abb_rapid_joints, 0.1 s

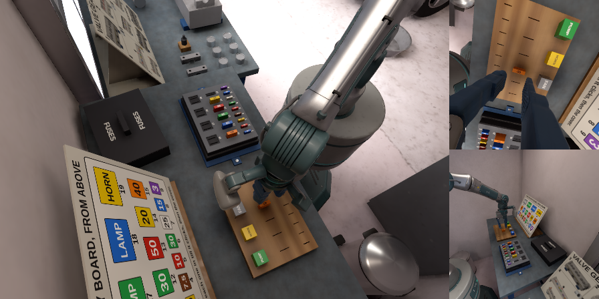R joints -39 19 103 -1 58 121, 430 316 945, 1 -1 -100, 99 14 0, 34. Torso joints 64. Camera 602 475 1524, -19 -45 -88, -96 26 7
MoveAbsJ [-38.6,18.8,103.4,-0.7,57.7,121.1], vmax, fine, tool0;
g_MoveTo 33.8;
Set_torso [63.9];

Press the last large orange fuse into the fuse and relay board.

MoveAbsJ [-39.5,20.3,103.4,-0.2,55.9,121.7], vmax, fine, tool0;
